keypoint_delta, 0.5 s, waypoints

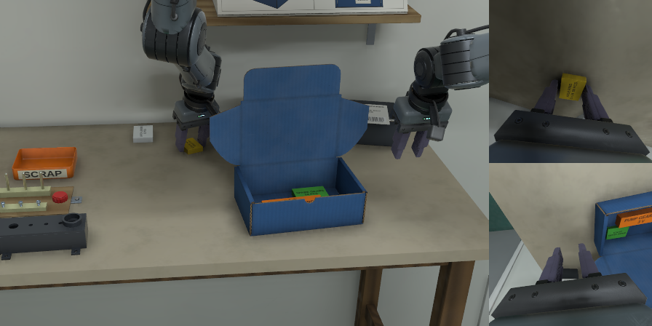R 329 595 1191, -7 94 34, -98 0 -21, 32. L -115 729 1476, -16 95 28, -87 0 -50, 48. Base. Camera 746, 1 47 88, 100 -2 0

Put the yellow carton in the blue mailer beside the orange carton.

R500500500 L501500501506500502490500494 B500500500
